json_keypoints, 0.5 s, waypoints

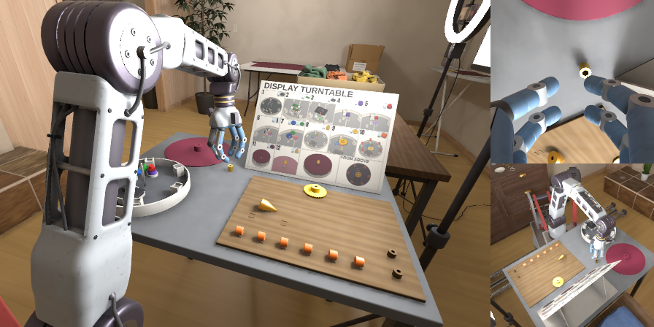R 792 99 829, -5 -14 -99, 97 -26 -1, 25, tips 18 -21 147, 18 20 146, -18 21 147, -18 -21 147. Base. Camera 246 -306 1168, 75 47 -48, 55 -83 5
{"arm": {"points": [797.8, 115.1, 947.7, 769.9, 104.4, 829.3, 813.7, 92.7, 828.7], "thumb": [18.0, -20.9, 146.7], "index": [18.4, 20.3, 146.3], "middle": [-18.4, 20.9, 146.7], "ring": [-18.4, -20.8, 146.7]}, "base": [0.0, 0.0, 0.000]}

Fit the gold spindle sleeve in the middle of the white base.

{"arm": {"points": [812.0, 102.1, 927.4, 787.3, 87.3, 808.7, 832.3, 80.1, 809.0], "thumb": [18.0, -21.4, 147.4], "index": [18.4, 19.9, 145.5], "middle": [-18.4, 21.3, 146.8], "ring": [-18.4, -21.3, 146.7]}, "base": [0.0, -0.2, 0.000]}
